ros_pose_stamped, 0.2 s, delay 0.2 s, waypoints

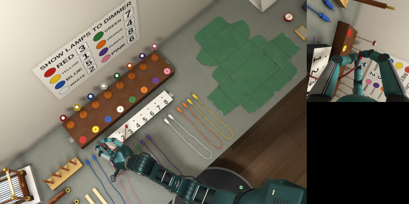R 639 -29 910, 94 -18 -30, 25 -28 93, 4, tips 0 -7 151, 16 9 152, -5 3 152. Base. Camera 352 89 2211, 13 -27 -96, -91 -41 0
pose: {position: {x: 0.6389, y: -0.0289, z: 0.9103}, orientation: {x: 0.677, y: 0.439, z: 0.426, w: 0.409}}
gripper: {position: 0.0039}
thumb: {thumb_x: 0.0000, thumb_y: -0.0065, thumb_z: 0.1513}
index: {index_x: 0.0161, index_y: 0.0093, index_z: 0.1518}
middle: {middle_x: -0.0049, middle_y: 0.0028, middle_z: 0.1518}
base: {forward: 0.0000, left: 0.0000, turn_left: 0.000}

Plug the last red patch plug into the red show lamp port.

pose: {position: {x: 0.6597, y: -0.0250, z: 0.9132}, orientation: {x: 0.503, y: 0.639, z: 0.373, w: 0.447}}
gripper: {position: 0.0384}
thumb: {thumb_x: 0.0000, thumb_y: 0.0235, thumb_z: 0.1293}
index: {index_x: -0.0209, index_y: -0.0117, index_z: 0.1208}
middle: {middle_x: 0.0311, middle_y: -0.0182, middle_z: 0.1147}
base: {forward: 0.0003, left: 0.0000, turn_left: 0.000}
